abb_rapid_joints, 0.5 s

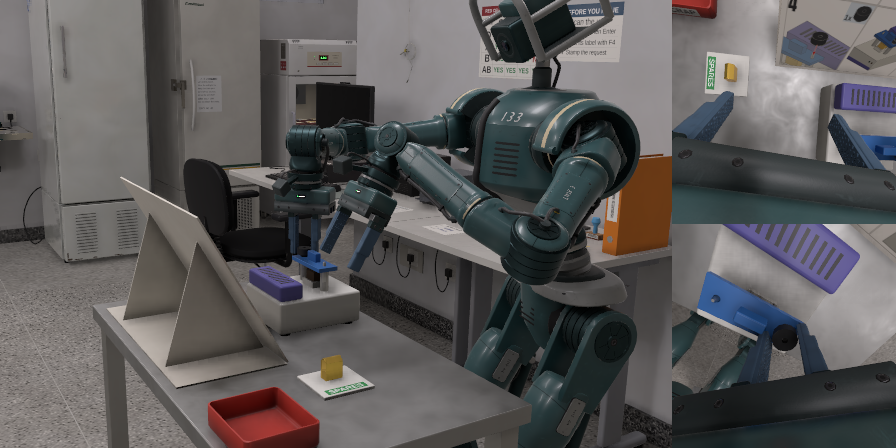R joints 83 11 -79 75 -100 97 4, 511 -16 131, 0 -1 -100, 86 -52 1, 30. L joints 59 42 -48 117 -131 105 62, 497 204 175, 47 6 -88, 14 -99 1, 110. Torso joints 426. Base. Camera 820 1393 503, -25 -94 -22, -97 25 1
T_ROB_R: MoveAbsJ [82.8,11.4,-79.4,75.3,-99.6,97.2,3.6], vmax, fine, tool0;
T_ROB_R: g_MoveTo 30.4;
T_ROB_L: MoveAbsJ [58.6,41.9,-48.3,117.4,-130.9,105.0,62.1], vmax, fine, tool0;
T_ROB_L: g_MoveTo 110.0;
Set_torso [425.7];
Set_base [0.0,0.0,0.0];

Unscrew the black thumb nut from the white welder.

T_ROB_R: MoveAbsJ [84.3,11.6,-81.6,75.2,-97.9,95.8,-41.3], vmax, fine, tool0;
T_ROB_R: g_MoveTo 18.7;
